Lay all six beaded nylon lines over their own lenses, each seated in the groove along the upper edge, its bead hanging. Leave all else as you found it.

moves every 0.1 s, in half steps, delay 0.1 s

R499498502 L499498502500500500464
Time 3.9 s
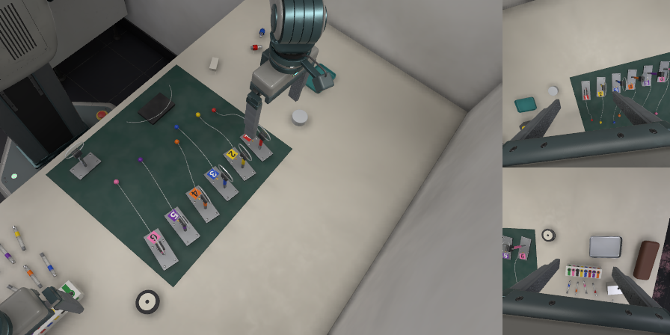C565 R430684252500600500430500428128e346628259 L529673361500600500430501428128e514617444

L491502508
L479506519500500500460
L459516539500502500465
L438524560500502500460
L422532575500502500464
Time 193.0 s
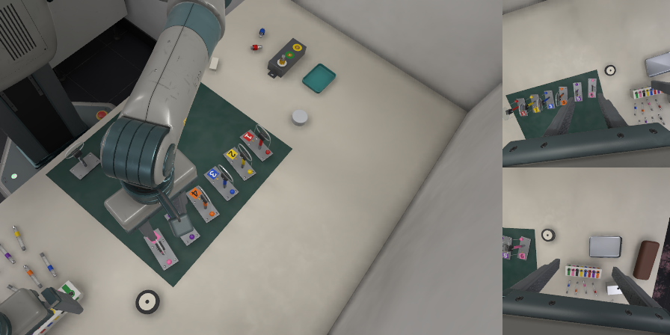C565 R430684252500600500430500428128e346628259 L478671300501600498428500430057e489611385

done
